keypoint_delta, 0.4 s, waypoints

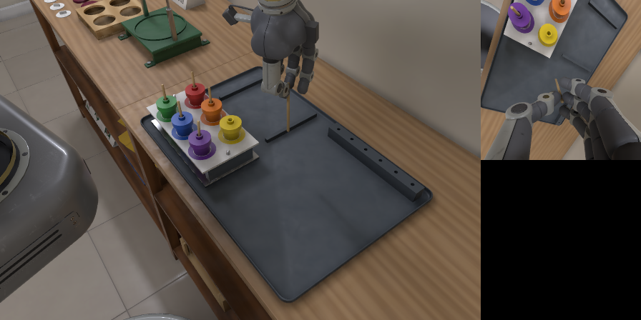R 59 457 625, 11 98 17, 49 -20 85, 1, tips 0 -12 176, 30 5 178, 0 13 179, -30 8 177. Camera 690, -4 73 68, 100 6 0

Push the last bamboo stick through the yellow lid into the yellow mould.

R415484533500499504496501497t500503499i500500500m500495498r500500500
